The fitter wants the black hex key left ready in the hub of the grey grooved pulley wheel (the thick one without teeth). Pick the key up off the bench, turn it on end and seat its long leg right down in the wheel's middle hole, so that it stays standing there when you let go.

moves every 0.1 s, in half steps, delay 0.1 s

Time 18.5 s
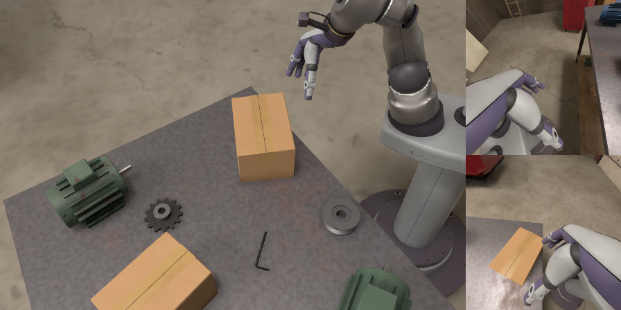C551 R525666435473590466485531594106t516488636i528615637m505616638r482616634 L626667390463592486415473546106t517512636i528385637m506384638r482384634

hold
Rm500498500
Rm500480500r501490502
Rm500458495r504459498
Rm500435476r506431479
Rm500440461r505430459
Rr503457464
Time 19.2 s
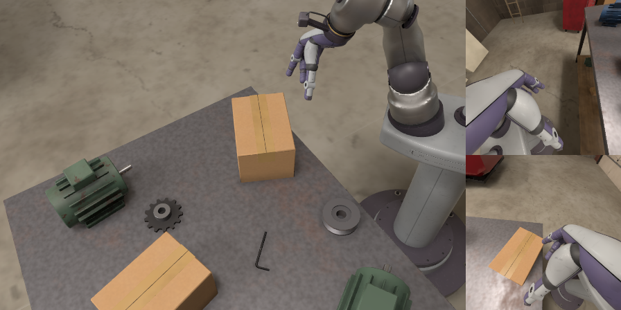C551 R525666435473590466485531594084t516488636i528615637m506562627r487562626 L626667390463592486415473546106t517512636i528385637m506384638r482384634

Rr501481473
Rr500494487
Ri500499500m500499498r500497492
R496504488502496504500t500506501i499494501r500499496
R490512472503488510500t500511501i499488501
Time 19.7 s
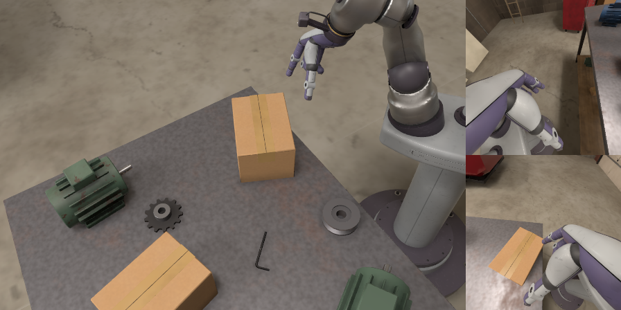C551 R525666435473590466485531594071t517488636i528614637m505537599r489531589 L626667390463592486415473546106t517512636i528385637m505384638r482384634

R483520455506482515500t500512501i499486501
R480524445506478520500t500512500i499488500
R479528437507476521500t500510499i499490497
R477532433506474524500t500510493i499490490
R477538429506472524500t500511485i499488481
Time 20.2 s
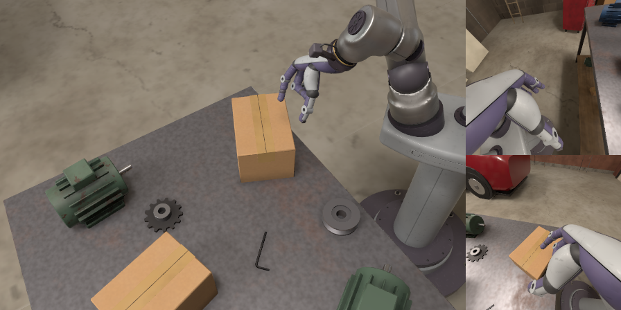C551 R519672420465587466463521590043t517506636i527595637m505536599r489531588 L626667390463592486415473546106t517512636i528385637m506384638r482384634

R476542427507472521500t500513481i499488479
R476550423507470519500t500511485i499489485
R476556423509468518500t500511490i499490493
R476564423509468513500t500509494i499491498
R477568426511470508500t500511496
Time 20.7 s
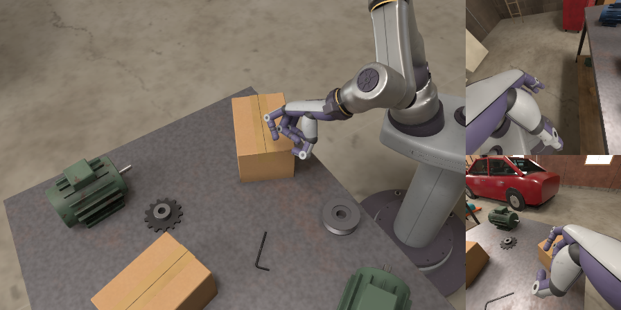C551 R512686399459583462436504577016t517524615i525577615m506536599r489531588 L626667390463592486415473546106t517512636i528385637m506384638r482384634

R476570427514472502500t500504498i500495499
R475574430519474497500t500503500i500495500
R472574433523476493500t500501500
R472566438524478490500t500502500
R472562442525478487500t500499500i500499500
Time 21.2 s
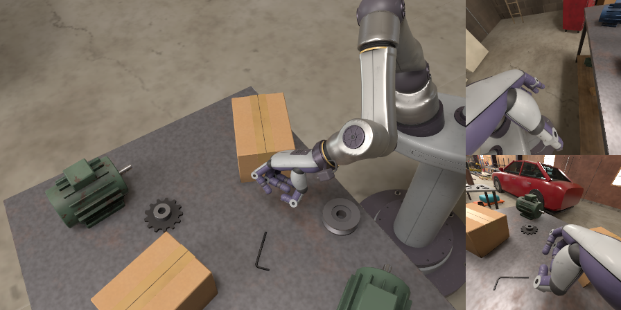C551 R506706380470590469419494559005t517532613i525569614m505536599r489531588 L626667390463592486415473546106t517512636i528385637m506384638r482384634

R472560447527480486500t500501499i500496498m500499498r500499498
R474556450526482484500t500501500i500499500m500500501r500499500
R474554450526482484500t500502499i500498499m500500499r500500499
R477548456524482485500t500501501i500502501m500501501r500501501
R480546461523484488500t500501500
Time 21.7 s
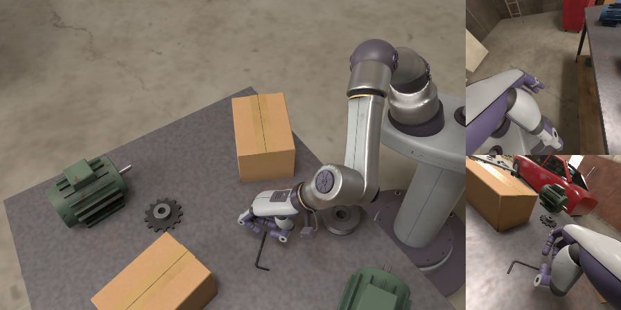C551 R499722367489599489409494541001t517533612i525567614m506536598r489530588 L626667390463592486415473546106t517512636i528385637m506384638r482384634

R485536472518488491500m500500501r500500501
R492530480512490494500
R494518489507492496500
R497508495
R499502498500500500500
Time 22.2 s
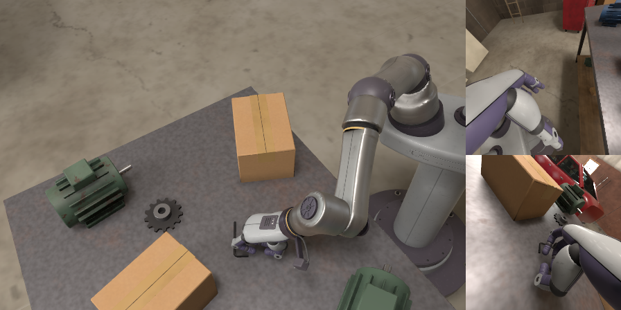C551 R497730361497600501405497531002t517534613i525568614m506536599r489531589 L626667390463592486415473546106t517512636i528385637m505384638r482384634

hold
Rt500499500
R487494505500498500500i500501500
R468486512500492500500
R450482521500488500500
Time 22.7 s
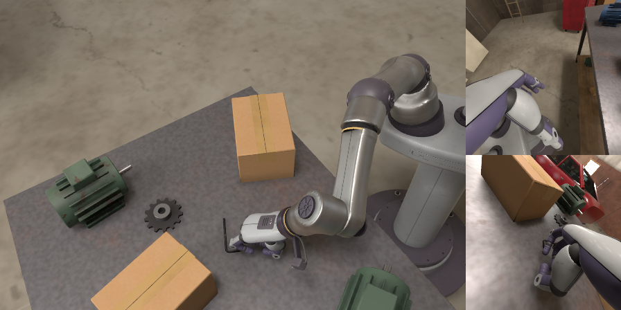C551 R495729362497600501405497530002t517533613i525569614m506536599r489531589 L626667390463592486415473546106t517512636i528385637m505384638r482384634

R440480527498486501500
R440492527498484501500
R444508522500484500500
R457520513500484500500
R474518507500486500500
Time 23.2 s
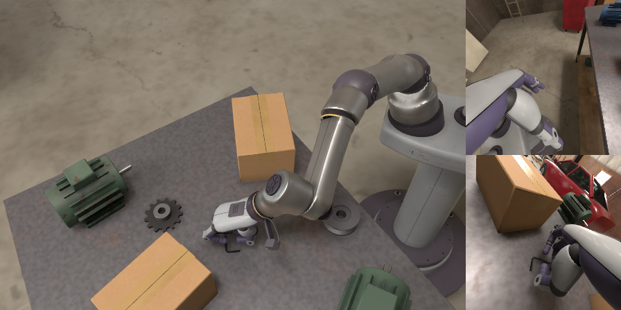C551 R479728368497600501401497516003t517533613i525569614m505536599r489531589 L626667390463592486415473546106t517512636i528385637m506384638r482384634

R489510501500490500500
hold
hold
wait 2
R500502500
R498506501
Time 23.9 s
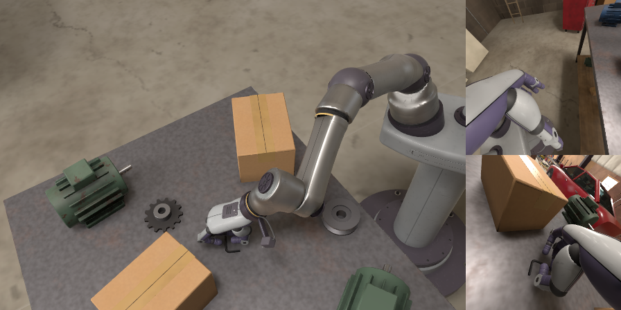C551 R477730369497600500401497510003t517533613i525569614m505536599r489531589 L626667390463592486415473546106t517512636i528385637m505384638r482384634

R497508504
R497508504500498500500
R496506502
R496506502
R499508503
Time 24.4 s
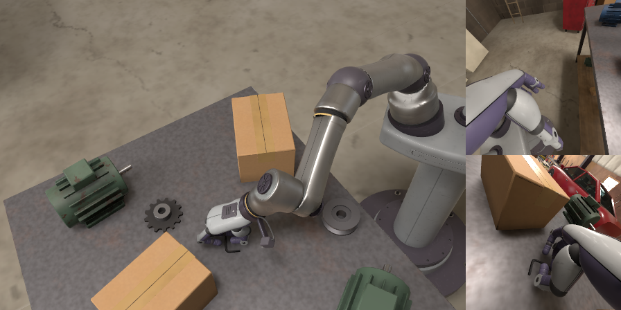C551 R476731369497600500400497509003t517533613i525569614m506536599r489531589 L626667390463592486415473546106t517512636i528385637m505384638r482384634

R499508503
R500510500
R500510500
R500510500
R500508500
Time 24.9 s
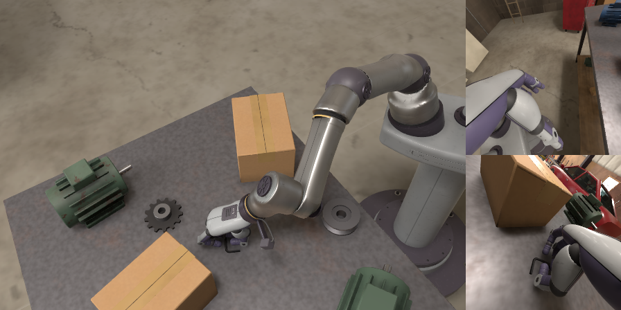C551 R476734370497600501400497509003t517533613i525569614m505536599r489531589 L626667390463592486415473546106t517512636i528385637m505384638r482384634

R500508500
R500508500
R500510500
R500510500
R500500500
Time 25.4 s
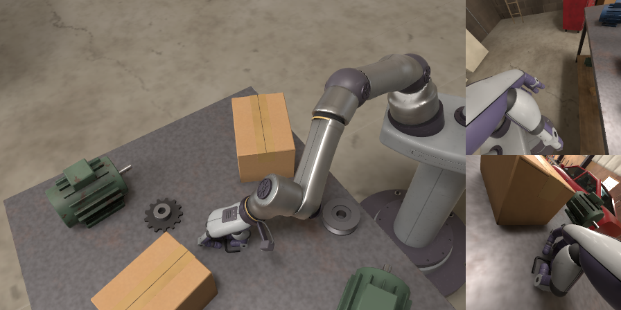C551 R476736370496600500400496509003t517533612i525569614m506536599r489531589 L626667390463592486415473546106t517512636i528385637m505384638r482384634

hold
hold
R500500500
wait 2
Rt500505500i500495500
R500502500
R500504500
R500506500i500495500
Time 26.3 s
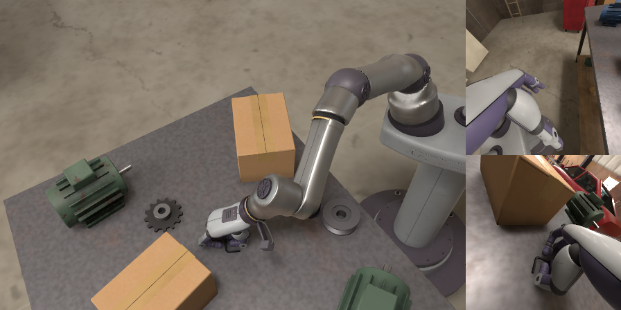C551 R476736370497600500400497509000t517536613i524566614m506536599r489531589 L626667390463592486415473546106t517512636i528385637m505384638r482384634

hold
Rt500502501i499496501
R500506500t500503501i499496501
Ri499496501
Rt500503500i499496500
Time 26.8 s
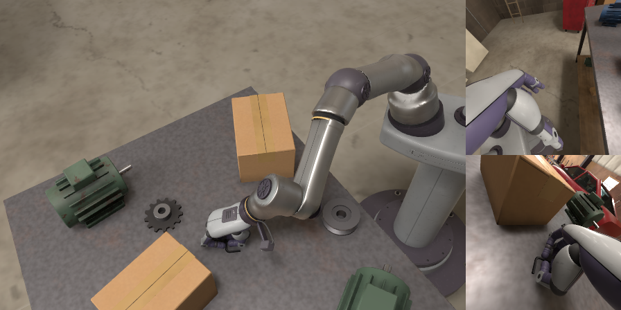C551 R476736369496600500400496509000t517540613i524559614m506536599r489531589 L626667390463592486415473546106t517512636i528385637m505384638r482384634

Rt501500500i500501500
Rt501501499i500499499m500499498r500500498
Rt501503497i500497497m500498495r500498495
Rt501504497i500495497m500498495
R500504500m500498495r500499495
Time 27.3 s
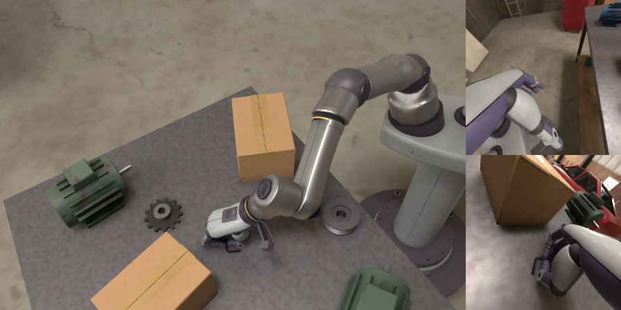C551 R476736370497600500400497509000t517541612i524557613m505535597r489530587 L626667390463592486415473546106t517512636i528385637m506384638r482384634

Rt500504498m500498495r500499495
Rm500498495r500499495
Rm500498495r500499495
Rm500499495r500499495
Rm500499495r500499495
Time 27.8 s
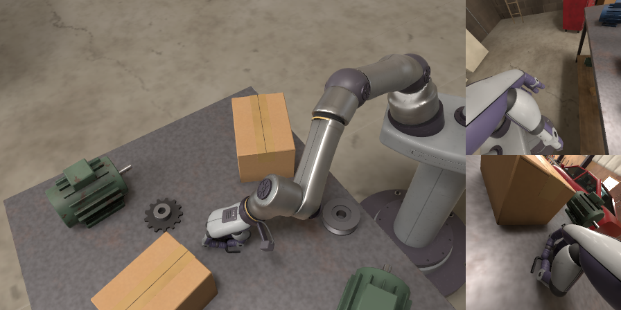C551 R476736369497600500400497509000t517542612i524557613m505532589r489528579 L626667390463592486415473546106t517512636i528385637m505384638r482384634

R500498500m500499495r500499495
R500492500m500499495r500500496
R500482500
R498472501m500500497r500501497
R498476501
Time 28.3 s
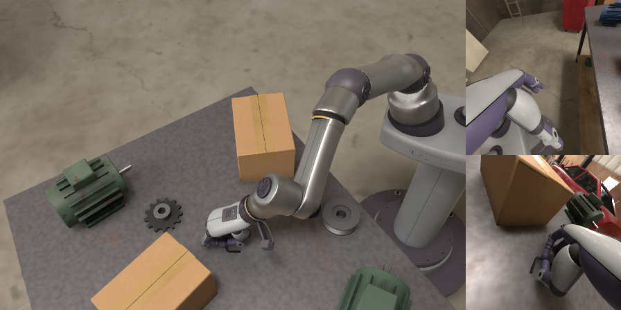C551 R476734370497600501400497509000t517542613i524556613m506531582r489527572 L626667390463592486415473546106t517512636i528385637m506384638r482384634

R500490500i500496498m500501498
hold
hold
R512484505495498494500
R525466509487494489500
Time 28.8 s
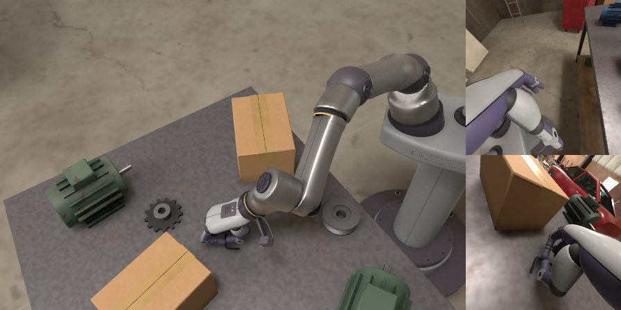C551 R476731370497600500400497509000t517542613i524556613m506532579r489528570 L626667390463592486415473546106t517512636i528385637m506384638r482384634

R534454514484492486500
R541452515482490482500
R546446515476488481500
R548446514474486480500
R549450513472486481500
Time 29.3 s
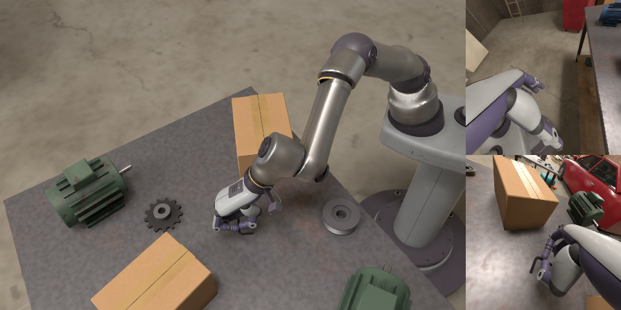C551 R486719372511598484401511500000t517542613i524556613m506532579r489528570 L626668390463592486415473546106t517512636i528385637m506384638r482384634

R553454511470486482500
R556458512468486483500
R557464511469488484500
R560470512469490487500
R566474511465490489500t500505496i500496498m500500499
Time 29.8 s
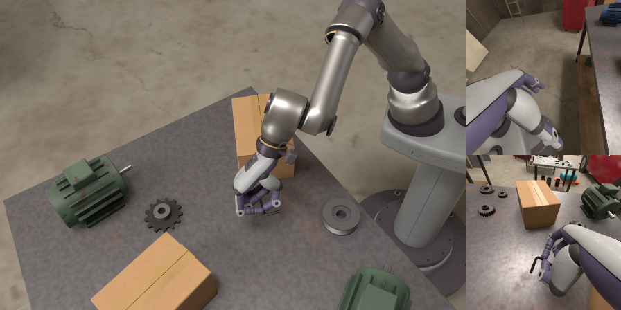C551 R502706374529587461404523482000t517542613i524556613m506532579r489528570 L626667390463592486415473546106t517512636i528385637m505384638r482384634

R568476510463492490500
R572482508464494492500
R575486511462494493500
R577492510463494494500
R577496510463496494500
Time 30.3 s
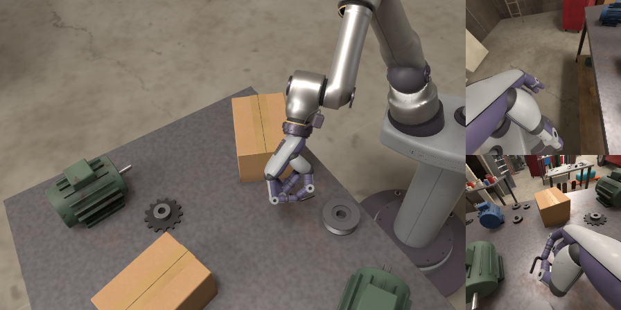C551 R521700376538567436408522467000t517542613i524556613m506532578r489528570 L626667390463592486415473546106t517512636i528385637m505384638r482384634

R581500508465496493500
R578508507466496495500
R571516506469496496500
R555520505473498496500
R542522503479498495500
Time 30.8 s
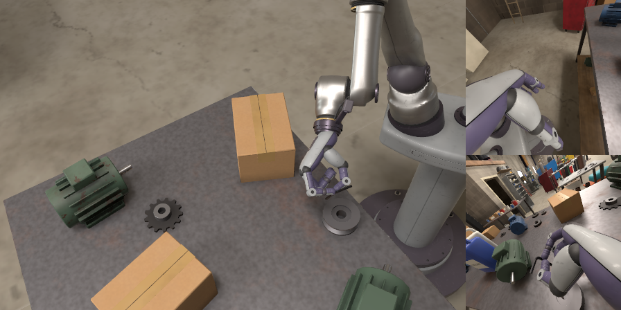C551 R542700378542542420410513459000t517542613i524556613m506532578r489528570 L626667390463592486415473546106t517512636i528385637m505384638r482384634

R532522501485498497500
R523518501488498499500
R512512501493498499500
hold
R500500500
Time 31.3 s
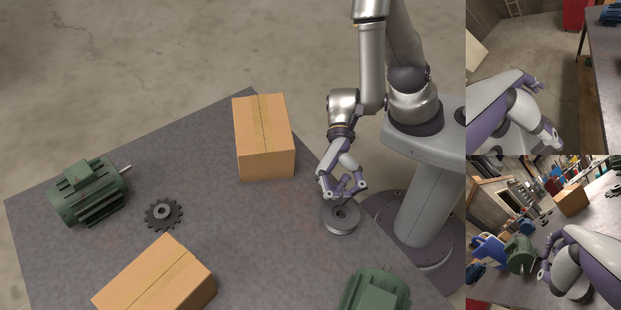C551 R550704378544530415410508456000t517542613i524556613m505532578r489528570 L626667390463592486415473546106t517512636i528385637m506384638r482384634

hold
R500500500
R498508496
R497514495
R499516494
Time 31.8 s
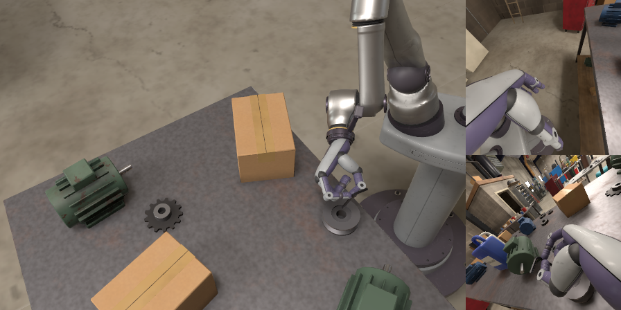C551 R549706378544530415411509456000t517542613i524556613m506532578r489528570 L626667390463592486415473546106t517512636i528385637m505384638r482384634

R499518494
R499524494503502501500
R500528496506502503500i500497499
R503528494511500508500
R503524494515500508500
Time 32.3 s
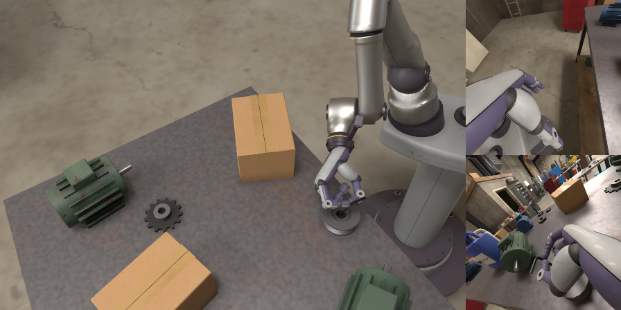C551 R549712376543533416410508457000t517542613i524556613m506532578r489528570 L626667390463592486415473546106t517512636i528385637m506384638r482384634

R503520496515500508500
R503516496513500507500
R503514496512500505500
R502510499509500504500
R502504499
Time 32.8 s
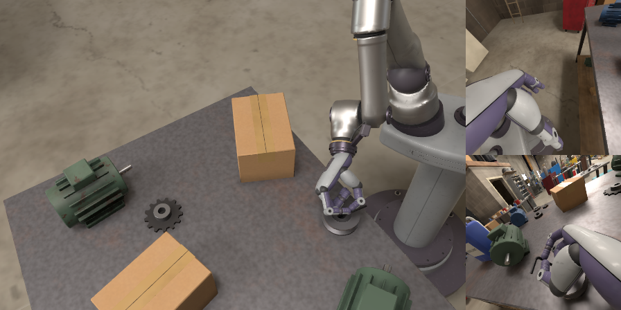C551 R550717375541546421410508458000t517542613i524556613m506532578r489528570 L626667390463592486415473546106t517512636i528385637m506384638r482384634

hold
hold
hold
R498502501503498501500
R498506501
R498506501504500503500
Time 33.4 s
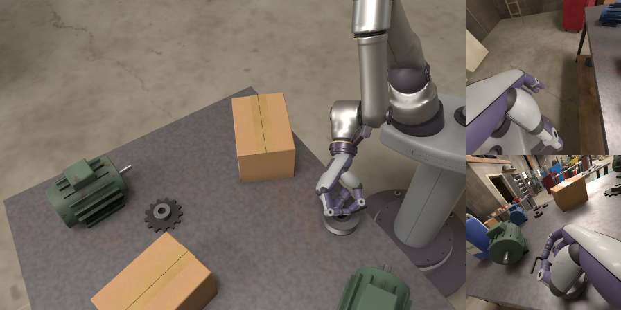C551 R550718375541548422410508457000t517542613i524556613m506532578r489528570 L626667390463592486415473546106t517512636i528385637m505384638r482384634

R500508500504500503500
R500506500504500503500
R500508500
R500508500
R500498500
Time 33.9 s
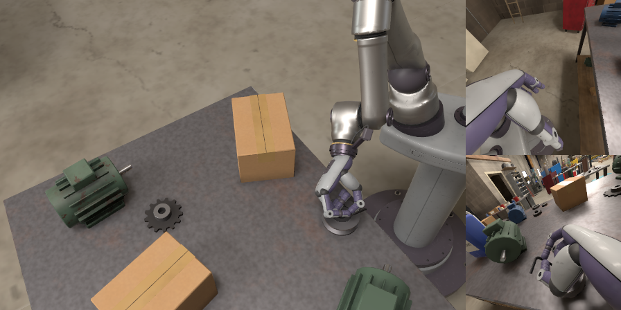C551 R550720375540550423410507458000t517542613i524556613m505532578r489528570 L626667390463592486415473546106t517512636i528385637m506384638r482384634

hold
hold
hold
hold
hold
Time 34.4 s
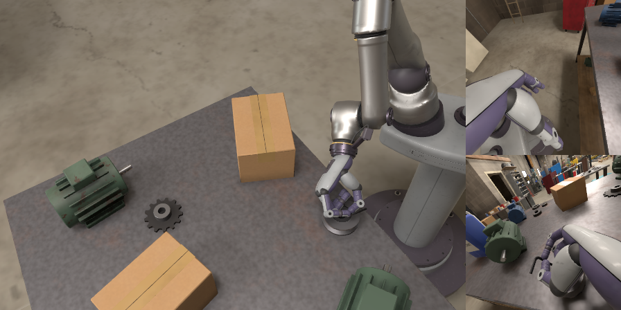C551 R550719375540550423410507458000t516542613i524556613m505532578r489528570 L626667390463592486415473546106t517512636i528385637m505384638r482384634

Rt501504497i500498499
Rt500501499i500499500
Rt500499500i500501500
Rt500498500i500502500
Rt500497501i500503500
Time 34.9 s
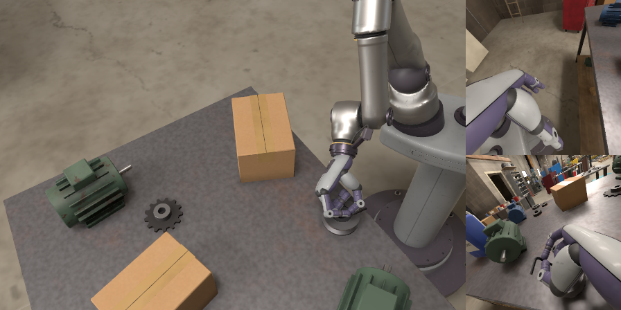C551 R550719375540550423410507458000t516541613i524557614m505532578r489528570 L626667390463592486415473546106t517512636i528385637m506384638r482384634

Rt500497500i500503500
Rt500493500i501509500m500501509r500501508
Rt501495499m500501513r500501510
Rt501497500m500502514r500501510
Rm500503510r500502510
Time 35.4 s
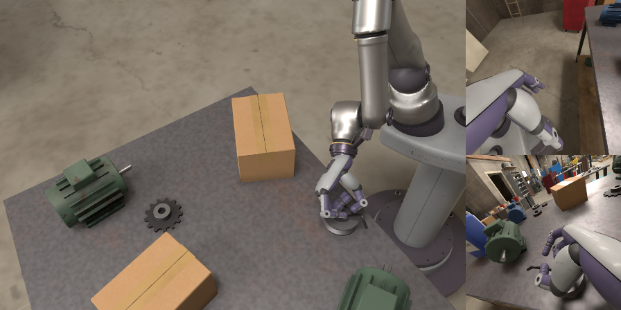C551 R550719375540550423410507458000t517534613i524566614m506532588r489529578 L626667390463592486415473546106t517512636i528385637m505384638r482384634

R499500503m500503508r500502508
R496494509i500501501
R490486516r500501503
R486476525m500501501
R483464532m500501501r500500501
